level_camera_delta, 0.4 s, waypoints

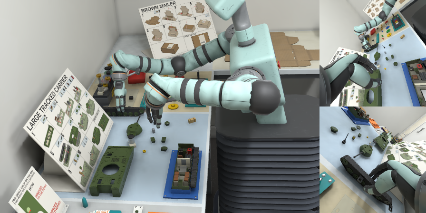R -235 877 1467, 0 100 0, -15 0 -99, 27, tips 12 19 104, 17 59 105, 4 59 105. L -75 717 1088, 0 100 0, 40 0 -92, 26, tips 12 -20 104, 18 -59 105, 4 -59 105. Base. Camera 919, -4 52 85, 100 9 0

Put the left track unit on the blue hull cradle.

R500500499500500500486t500507500i500492500m500492500 L500500500500500500499t500500500i500500500m500500500 B500500500
